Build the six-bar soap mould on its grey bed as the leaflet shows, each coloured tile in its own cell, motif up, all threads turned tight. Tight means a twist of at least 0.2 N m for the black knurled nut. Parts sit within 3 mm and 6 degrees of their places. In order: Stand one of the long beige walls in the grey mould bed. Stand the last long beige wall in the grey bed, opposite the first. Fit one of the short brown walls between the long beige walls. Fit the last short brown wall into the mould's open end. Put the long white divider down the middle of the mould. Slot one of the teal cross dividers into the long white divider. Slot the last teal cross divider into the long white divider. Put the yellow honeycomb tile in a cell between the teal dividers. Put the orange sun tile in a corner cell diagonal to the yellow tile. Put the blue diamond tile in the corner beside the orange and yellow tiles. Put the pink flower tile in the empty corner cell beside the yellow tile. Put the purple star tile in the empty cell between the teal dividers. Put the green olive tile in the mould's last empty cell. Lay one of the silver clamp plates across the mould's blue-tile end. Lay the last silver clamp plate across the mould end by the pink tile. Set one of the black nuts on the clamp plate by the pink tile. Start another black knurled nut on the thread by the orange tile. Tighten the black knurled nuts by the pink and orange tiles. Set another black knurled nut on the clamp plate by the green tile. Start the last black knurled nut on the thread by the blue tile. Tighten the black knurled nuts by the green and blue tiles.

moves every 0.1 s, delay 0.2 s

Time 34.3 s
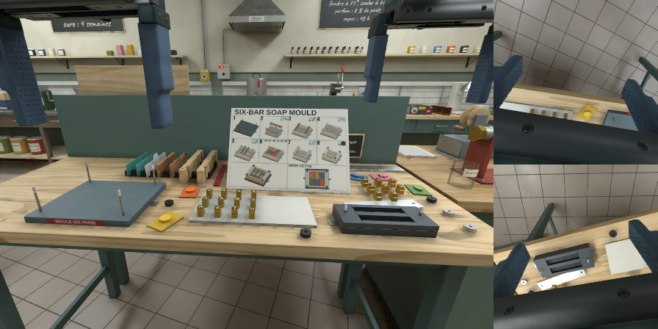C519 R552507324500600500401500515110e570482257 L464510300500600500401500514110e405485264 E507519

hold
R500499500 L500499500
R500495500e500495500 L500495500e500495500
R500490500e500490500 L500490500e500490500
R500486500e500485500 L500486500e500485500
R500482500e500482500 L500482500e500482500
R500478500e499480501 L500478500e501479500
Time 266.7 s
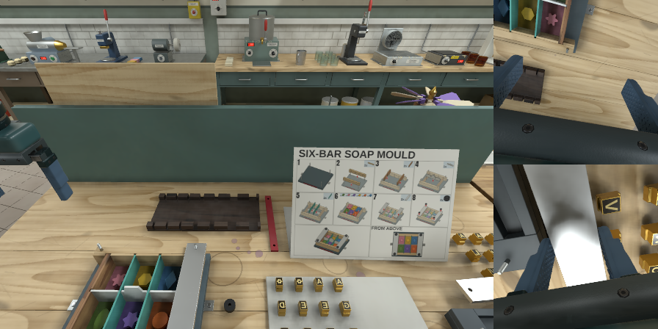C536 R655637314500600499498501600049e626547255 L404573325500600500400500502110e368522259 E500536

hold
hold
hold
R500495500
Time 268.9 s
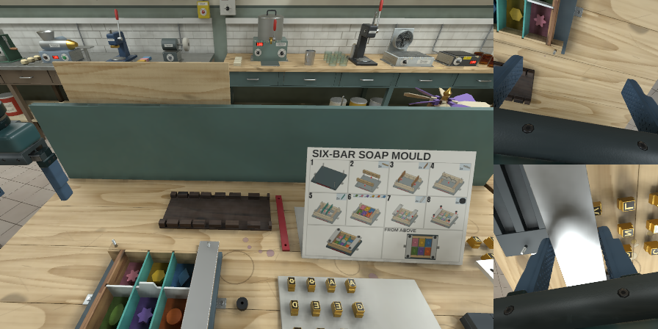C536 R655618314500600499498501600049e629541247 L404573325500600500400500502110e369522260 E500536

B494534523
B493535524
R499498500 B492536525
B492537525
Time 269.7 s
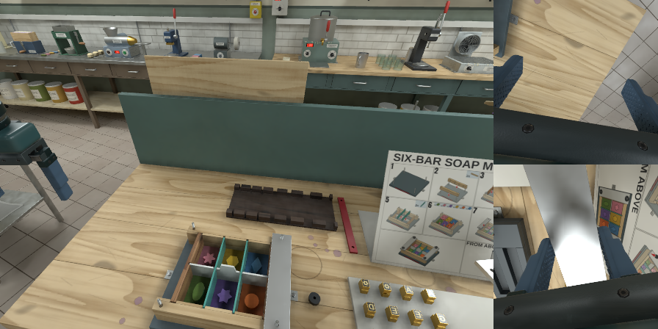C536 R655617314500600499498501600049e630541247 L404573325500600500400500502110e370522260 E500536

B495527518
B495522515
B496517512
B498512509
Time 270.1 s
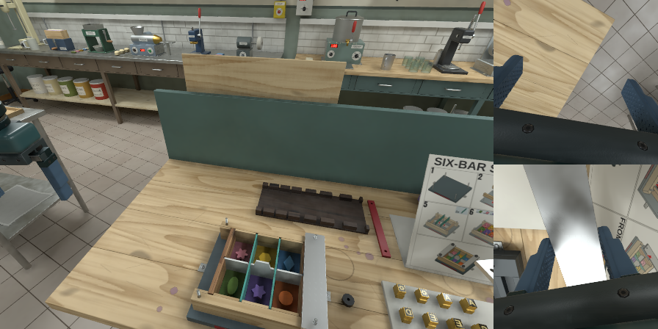C536 R655617314500600499498501600049e629541247 L404573325500600500400500502110e370522260 E500536

B499507505
hold
hold
hold
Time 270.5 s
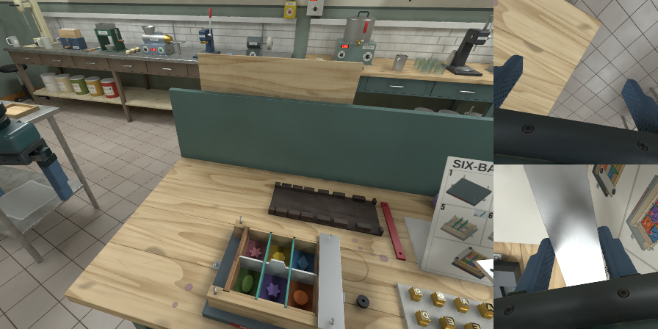C536 R655617314500600499498501600049e628541248 L404573325500600500400500502110e368522259 E500536

hold
hold
hold
hold
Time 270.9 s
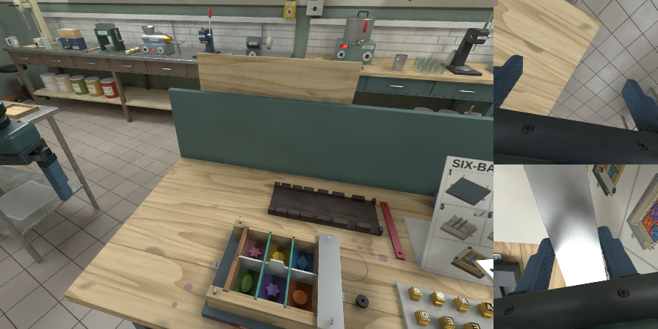C536 R655618314500600499498501600049e628541248 L404573325500600500400500502110e368522259 E500536

R494497501500499500500
R485496502500497500500
R473497504500494500500
R462499505500492501500
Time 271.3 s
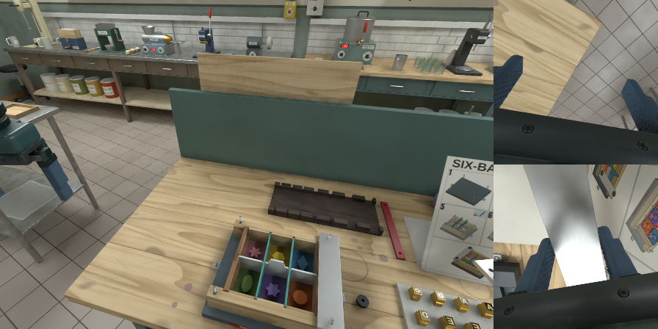C536 R653617314500600499497501600049e628541247 L404573325500600500400500502110e368522259 E500536

R450499506499489501500
R442499507499487501500
R437499509499486501500
R436499509499487501500
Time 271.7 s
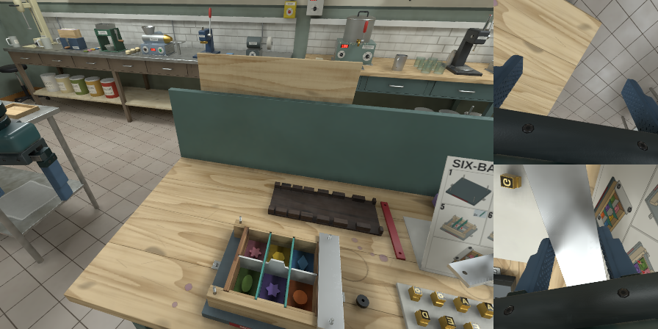C536 R636617317500600498483502599049e628541246 L404573325500600500400500502110e368522259 E500536

R436500509499487501500e494494521
R436500509499486502500
R436499509500486502500
R436499508500486501500
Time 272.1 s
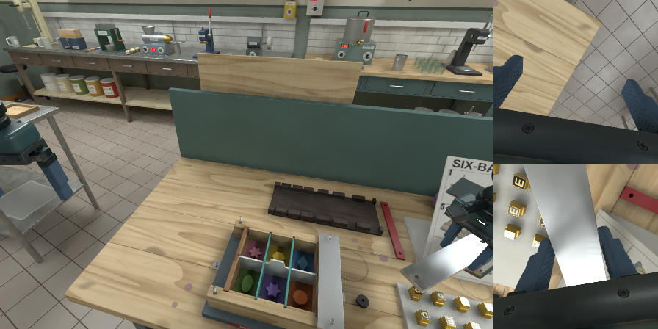C536 R608617322500600497464503593049e627540252 L404573325500600500400500502110e368522259 E500536

R437499508499486501500
R436499509499486501500e478494539
R436500509500486501500e474494540
R436499509500486502500e470496539
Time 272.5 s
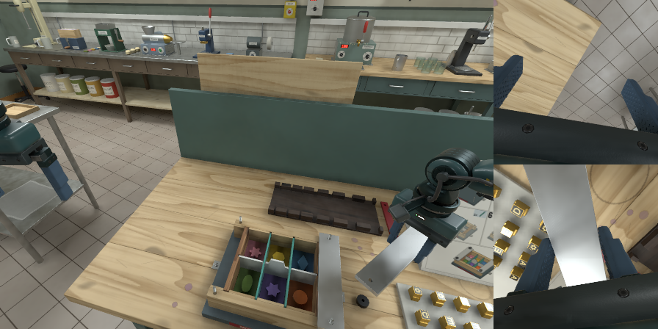C536 R581617326499600496445503583049e621539266 L404573325500600500400500502110e368522259 E500536

R437499509500487502500
R438498509500487501500
R437499509499486501500
R436500509499486501500
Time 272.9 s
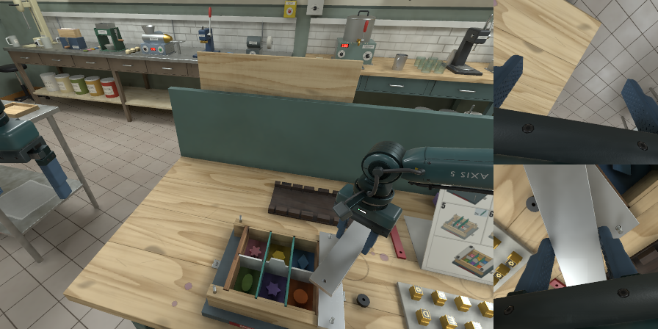C536 R553616330498600496429502571049e609536283 L404572325500600500400500502110e368521259 E500536

R436499509500486502500
R436499508500486502500
R437499509500486502500e447503523
R437500509500487502500
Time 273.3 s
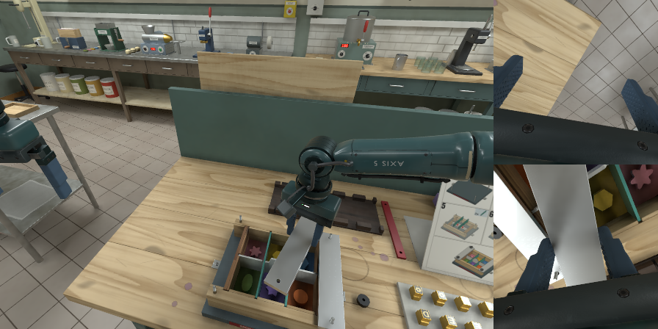C536 R526617335498600495416501554049e590538298 L404572325500600500400500502110e368521259 E500536

R441501508500488501500
R447504507500488501500
R458505506500491501500
R471507505500494501500
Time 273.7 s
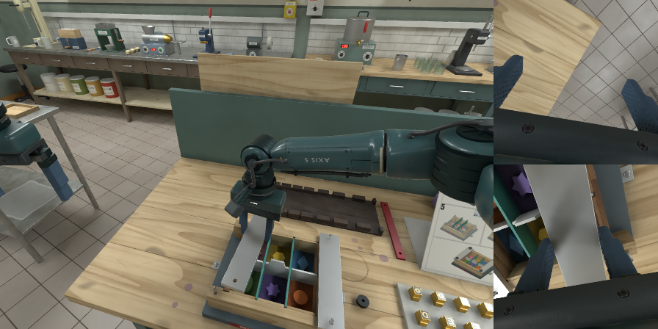C536 R500618339498600494407500537049e567542306 L404573325500600500400500502110e368522259 E500536

R484507503501496501500
R493506502
hold
hold
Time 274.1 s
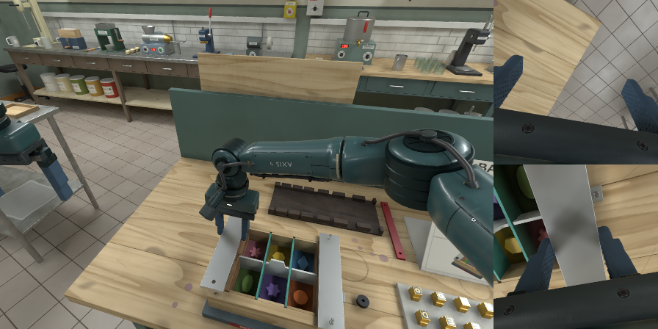C536 R489622341497600494404499529049e553546307 L404573325500600500400500502110e368522259 E500536

hold
R501499500499500500500
hold
R500500500
R500502500500500499500
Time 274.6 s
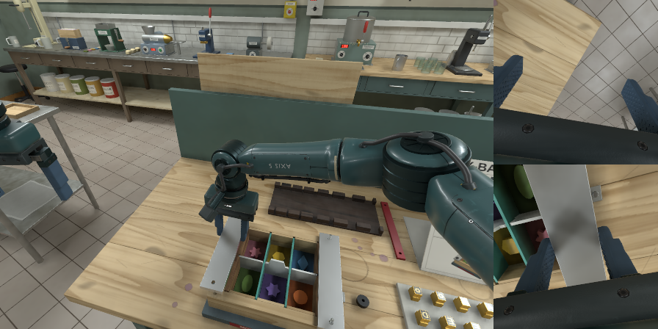C536 R489622341497600494404499529049e552546307 L404573325500600500400500502110e368522259 E500536

R500504500
R500506500
R500508500
R501510500
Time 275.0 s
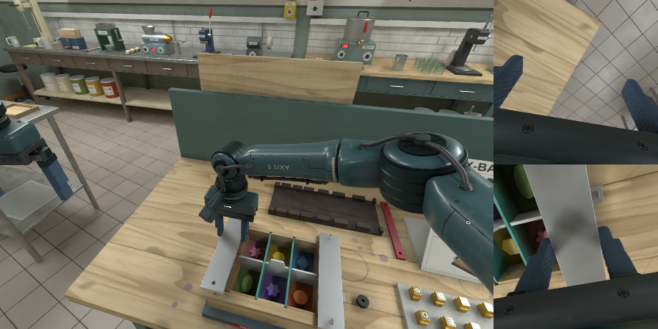C536 R489623341498600494404500529049e551547307 L404573325500600500400500502110e368522259 E500536

R500513500
R500514500
R500510500
R500506500
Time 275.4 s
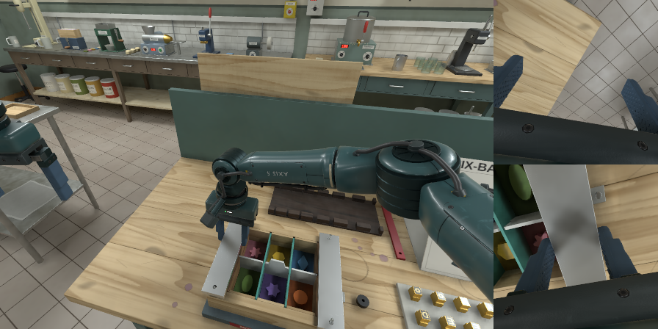C536 R489628341498600494404500529049e550550307 L404573325500600500400500502110e368522259 E500536

hold
hold
hold
R500501500500500500511
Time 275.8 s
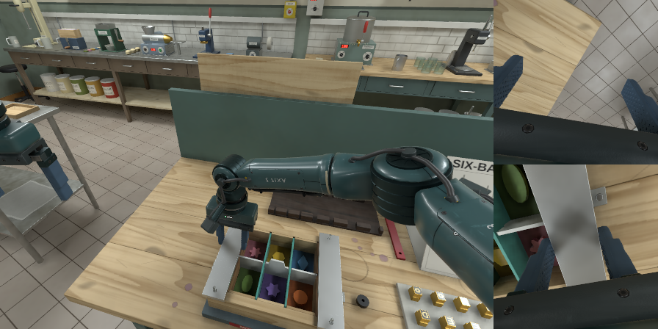C536 R489631341498600494404500529049e550552307 L404573325500600500400500502110e368522259 E500536

hold
hold
hold
R501497499
R501491499
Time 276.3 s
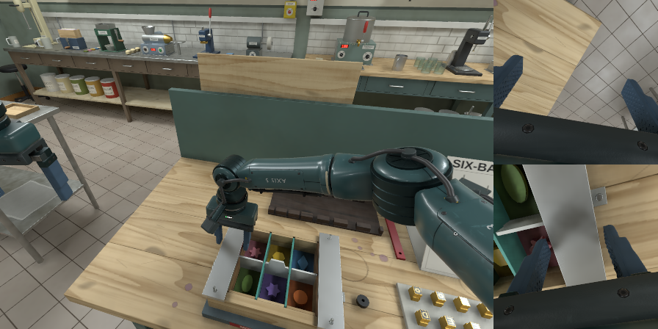C536 R489631341498600494404500529060e550552307 L404573325500600500400500502110e368522259 E500536

R500482500
R499473501
R500472500
R500478500
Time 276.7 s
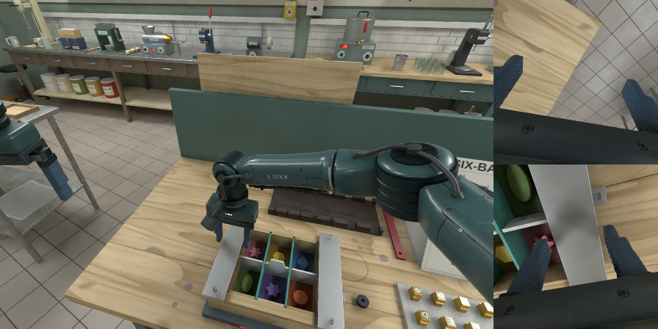C536 R489628341498600494404500529060e551550307 L404573325500600500400500502110e368522259 E500536

R500488500
R500496500
hold
hold
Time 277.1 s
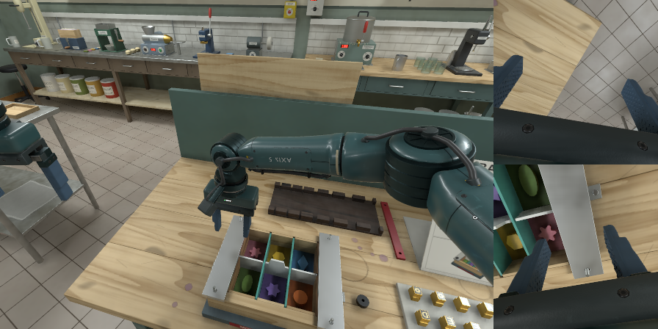C536 R489618341498600494404500529060e552545308 L404573325500600500400500502110e368522259 E500536

B500498500
R500500500 B501494500
B502488500
B503482500
B503476500
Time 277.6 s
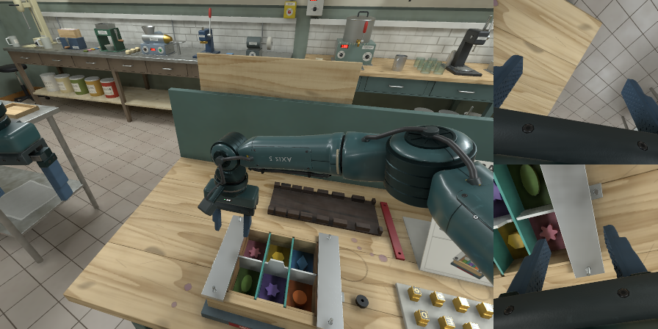C536 R489618341498600494404500529060e553544308 L404573325500600500400500502110e368522259 E500536

B504472501
B504469501
B505466501
B505465500
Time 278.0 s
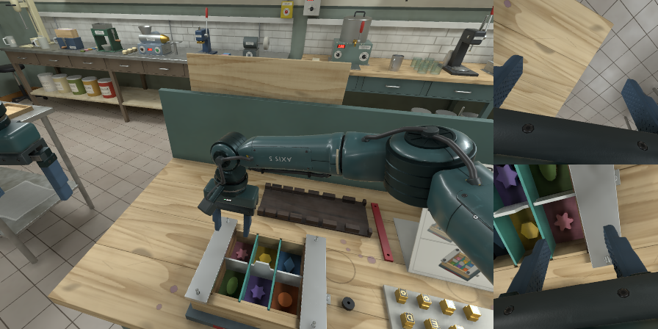C536 R489618341498600494404500529060e552544308 L404573325500600500400500502110e368522259 E500536

B505465500
B504466500
B504468501
B504471501
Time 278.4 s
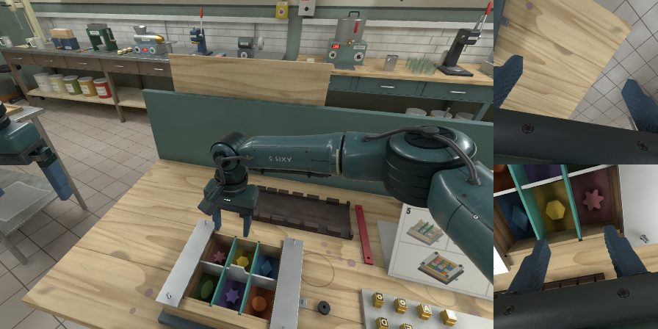C536 R489618341498600494404500529060e552544308 L404573325500600500400500502110e368522259 E500536

B504476500
B503482500
B502488500
B500494500
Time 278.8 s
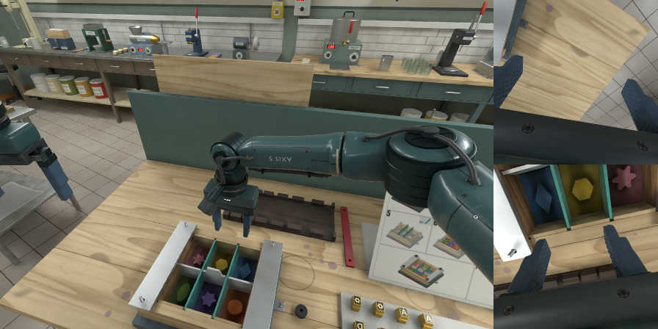C536 R488618341498600494404500529060e552544308 L404573325500600500400500502110e368522259 E500536

hold
hold
hold
hold
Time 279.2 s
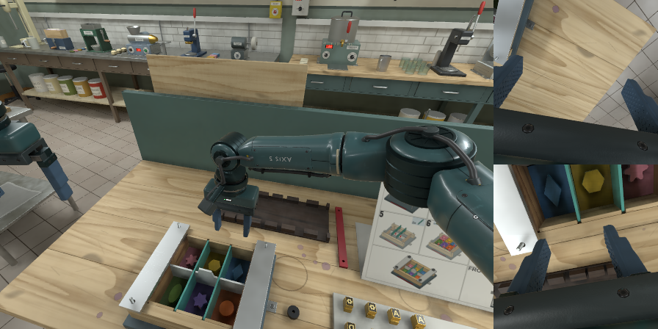C536 R489618341498600494404500529060e552544308 L404573325500600500400500502110e368522259 E500536

hold
hold
hold
R500494500
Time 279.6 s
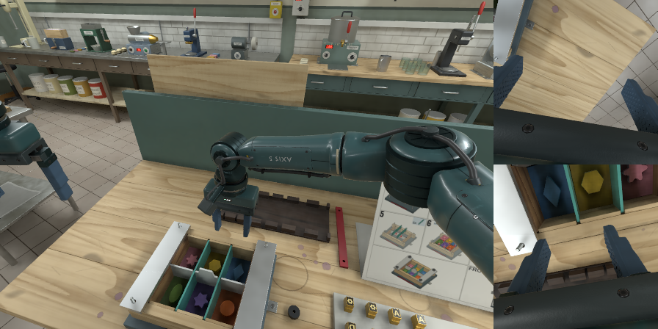C536 R489618341498600494404500529060e552544308 L404573325500600500400500502110e368522259 E500536

R500487500
R500479500
R500473500
R500465500
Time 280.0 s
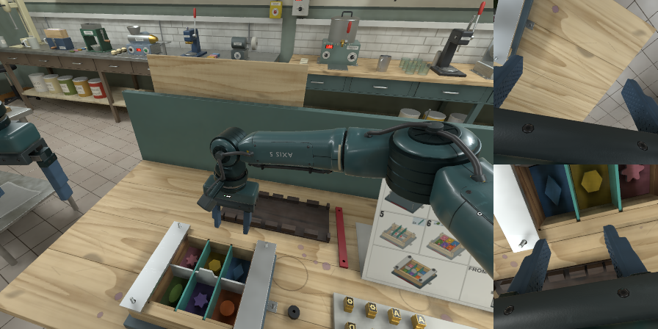C536 R489614341498600494404500529060e553543308 L404573325500600500400500502110e368522259 E500536

R500459499
R500455499
R501456500
R501455500
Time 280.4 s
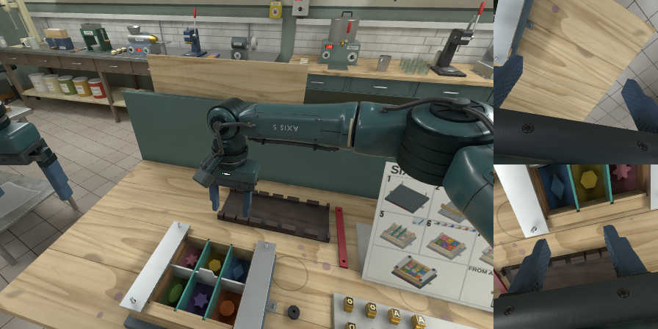C536 R489599341498600494404499529060e554536307 L404573325500600500400500502110e368522259 E500536

R503457500
R511463501500502499500
R521470501500505499540
R535479502500507499540
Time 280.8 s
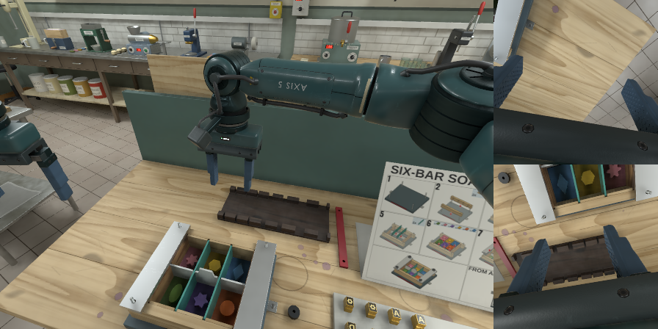C536 R490580341498600494404499529060e555526306 L404573325500600500400500502110e368522259 E500536

R546487503500510500540e540490492
R556494503500512499540
R563498503500513499500
R565501503500514499500
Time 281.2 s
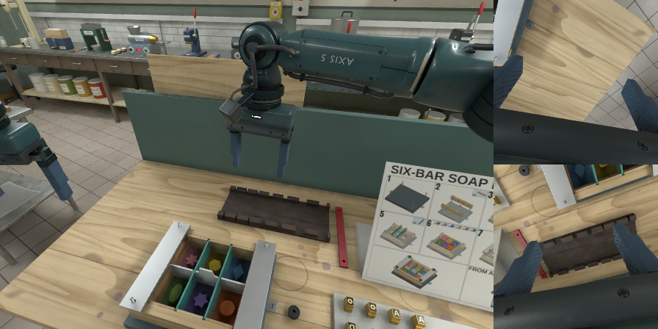C536 R506571342498600495409500541083e566521303 L404573325500600500400500502110e368522259 E500536

R565501504501514499500
R565501504501514498500
R566500504500514498500e539501477
R566500504500514499500e535501476
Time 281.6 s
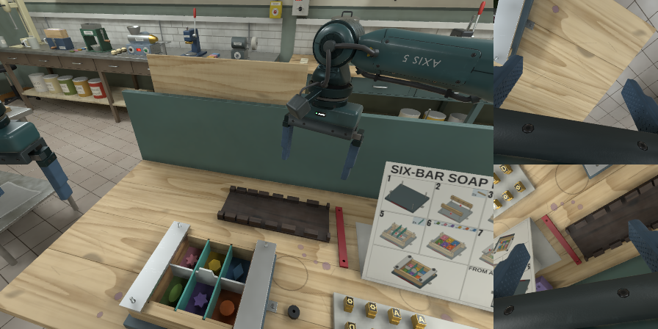C536 R534572343498600496419501559110e588521296 L404572325500600500400500502110e368522259 E500536

R564500504500514499500e532504476
R565501503500513499500e528506477
R565501504501513499500e525506477
R565501504501514499500e521505479
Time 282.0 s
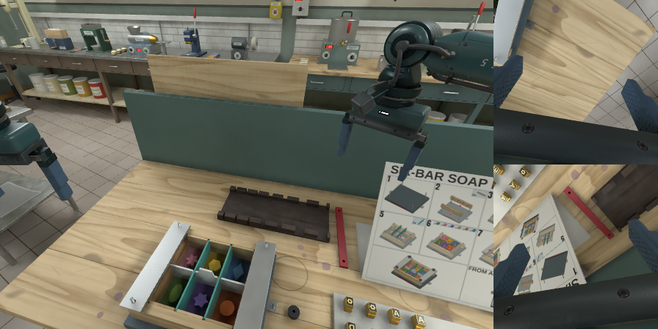C536 R562572344499600496433502574110e603523285 L404573325500600500400500502110e368522259 E500536

R565501504501514499500
R565500504501514499500
R565501503500514499500
R565501504500514499500
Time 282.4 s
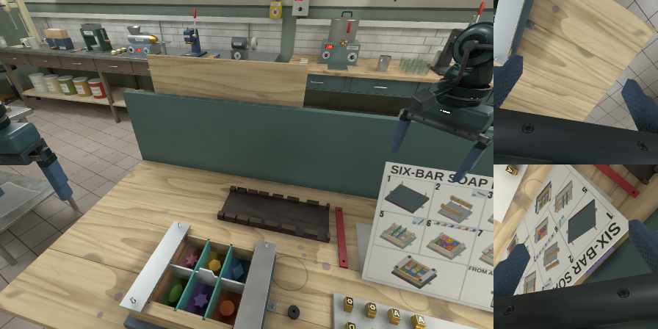C536 R591572345499600498450501586110e613525276 L404573325500600500400500502110e368522259 E500536

R562501504501513499500
R554500503501512499500
R544500503501510499500
R531500503501507499500
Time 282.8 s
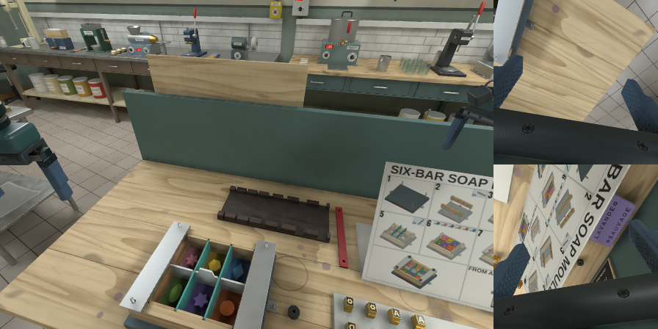C536 R618573346499600499468501595110e616528272 L404573325500600500400500502110e368522259 E500536

R519500502500504499500
R509500501
hold
hold
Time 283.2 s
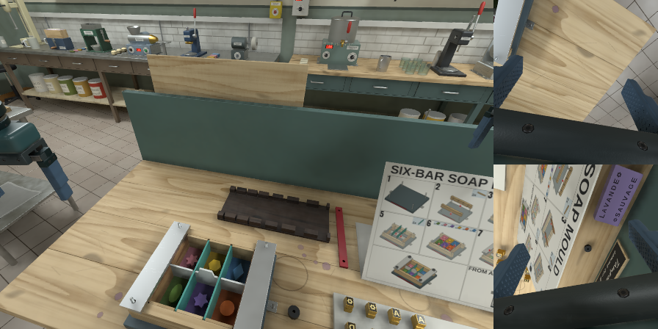C536 R630573346500600499477501597110e615528274 L404573325500600500400500502110e368522259 E500536

hold
hold
B498497503
B495494507
B492490510
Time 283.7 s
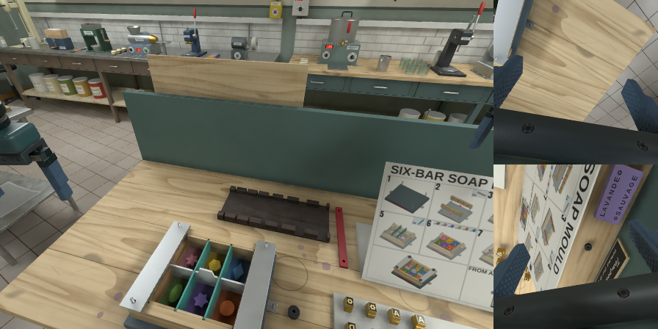C536 R630573346500600499477501597110e615528274 L404573325500600500400500502110e368522259 E500536

B490487513
B488484516
B486482520
B484479523
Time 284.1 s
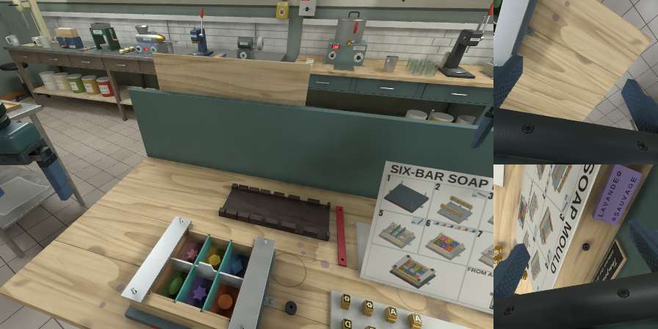C536 R630573346500600499477501597110e614528274 L404573325500600500400500502110e367522260 E500536

B482476526
B480473528
B479470530
B477468532
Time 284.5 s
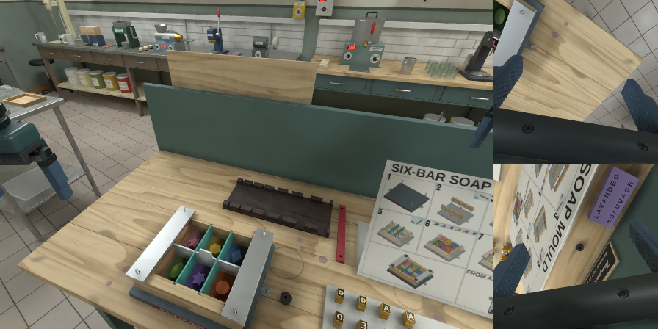C536 R630573346500600499477501597110e614528274 L404573325500600500400500502110e367522261 E500536

B476466535
B474465537
B473463539
B472462540
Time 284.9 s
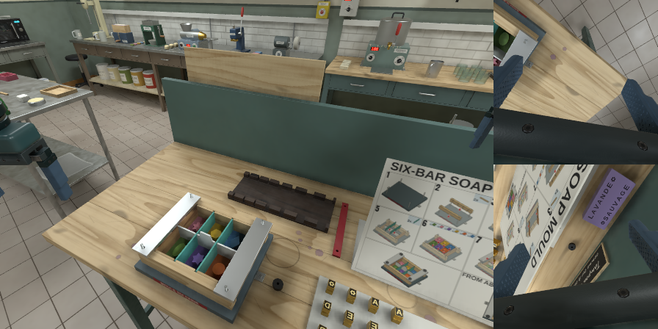C536 R630573346500600499477501597110e614528274 L404573325500600501400500502110e367522262 E500536

B472460540
B471460541
B471459542
B471459542
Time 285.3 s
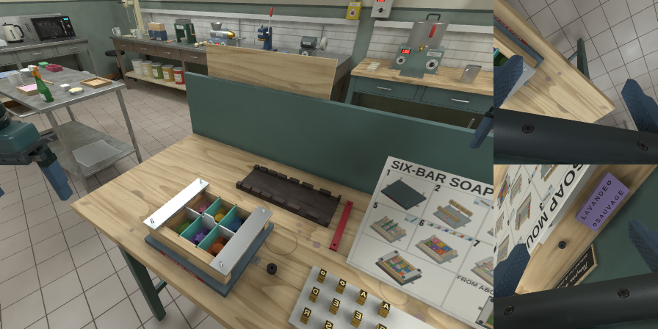C536 R630573346500600499477501597110e614528274 L404573325500600501400500502110e367522263 E500536

B471459543
B471459543
B471460541
B471461540
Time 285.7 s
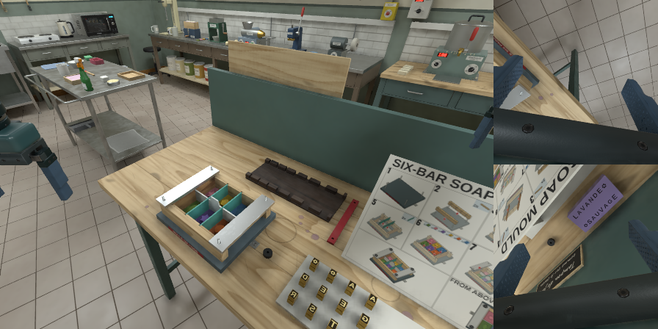C536 R630573346500600499477501597110e614528274 L404573325500600501400500502110e366522263 E500536

B472462539
B474463538
B475465537
B476467535
